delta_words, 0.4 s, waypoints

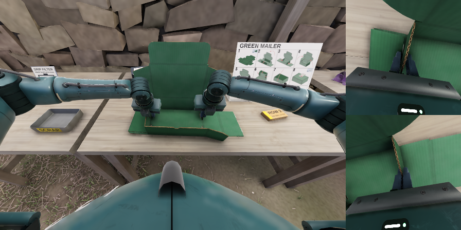R 142 380 375, 1 95 31, 100 0 -4, 2. L -107 403 397, -1 93 37, 99 5 -10, 15. Base. Head 0 46. Camera 1206, 0 72 70, 100 0 0

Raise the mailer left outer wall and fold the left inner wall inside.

R right 1 up 1 away 1 tipaway 0 close 2 L left 3 up 8 near 1 tipaway 1 ccw 1 tipleft 4 close 15 E499500
